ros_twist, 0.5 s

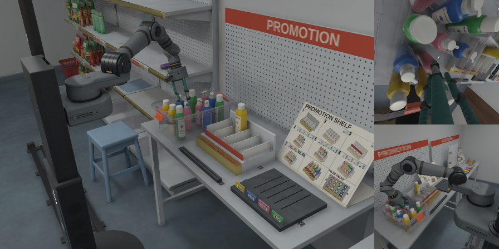R 624 124 143, 4 -37 -93, 90 -39 19, 45. Base. Camera -271 -1465 944, 44 78 -45, 86 -51 -5

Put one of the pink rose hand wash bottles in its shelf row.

twist: {linear: {x: -0.001, y: 0.000, z: -0.002}, angular: {x: 0.00, y: 0.00, z: 0.00}}
gripper: {position: 0.004}
cmd_vel: {linear: {x: 0.000, y: 0.000}, angular: {z: 0.000}}
